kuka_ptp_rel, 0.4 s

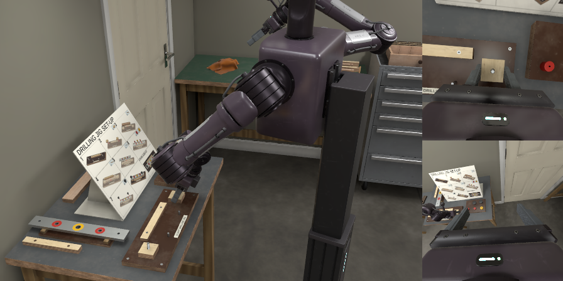R joints 96 128 -61 134 -65 27 -81, 362 -413 516, 71 24 -66, 26 -96 -7, 110. L joints 45 24 -87 88 -51 -63 -35, 445 57 37, 42 11 -90, 25 -97 0, 49. Torso joints 919. Base. Camera -294 1147 968, 42 -77 -47, -88 -47 -1

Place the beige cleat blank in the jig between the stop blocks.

R: PTP_REL {A1 0.07, A2 0.14, A3 0.03, A4 0.09, A5 -0.02, A6 0.08, A7 -0.02}
L: PTP_REL {A1 0.07, A2 0.17, A3 0.17, A4 0.48, A5 -0.48, A6 -0.04, A7 -0.05}
L: GRIP(59.2)
